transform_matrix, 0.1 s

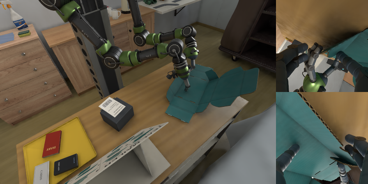R 585 93 852, -11 30 -95, -91 36 22, 92, tips 0 -55 145, 12 54 147, -12 54 147. L 538 168 878, 5 -83 -56, 88 30 -36, 57, tips 0 38 146, 12 -36 147, -12 -36 147. Base. Camera 867 -492 1430, -52 46 -72, 71 70 -8
right matrix: -0.407 -0.907 -0.111 0.585 -0.884 0.360 0.299 0.093 -0.231 0.220 -0.948 0.852; gripper: 0.092; thumb: 0.000 -0.055 0.145; index: 0.012 0.054 0.147; middle: -0.012 0.054 0.147
left matrix: -0.465 0.884 0.054 0.538 0.473 0.300 -0.828 0.168 -0.748 -0.359 -0.558 0.878; gripper: 0.057; thumb: 0.000 0.038 0.146; index: 0.012 -0.036 0.147; middle: -0.012 -0.036 0.147
base: 0.000 0.000 0.000

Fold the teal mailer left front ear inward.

right matrix: -0.422 -0.892 -0.162 0.579 -0.880 0.361 0.308 0.094 -0.216 0.272 -0.938 0.839; gripper: 0.077; thumb: 0.000 -0.047 0.147; middle: -0.012 0.052 0.147
left matrix: -0.496 0.865 0.078 0.542 0.460 0.338 -0.821 0.189 -0.736 -0.372 -0.565 0.889
